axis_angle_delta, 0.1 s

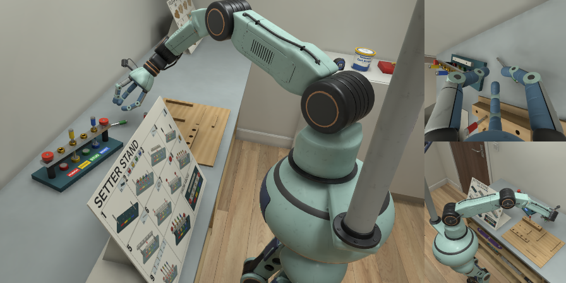R 633 -295 90, 53 50 -69, -43 -54 -72, 26, tips 0 -21 147, 18 10 147, -18 11 147. Base. Camera 172 728 688, 10 -83 -56, -98 -18 10

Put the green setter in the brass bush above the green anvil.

position: -0.4 -0.5 -0.9; rotation: 0.90 -0.30 -0.32 6.3; gripper: 2.6; thumb: 0.0 0.0 0.0; index: 0.1 0.0 0.0; middle: 0.0 0.0 0.0
base: 0.0 0.0 0.0
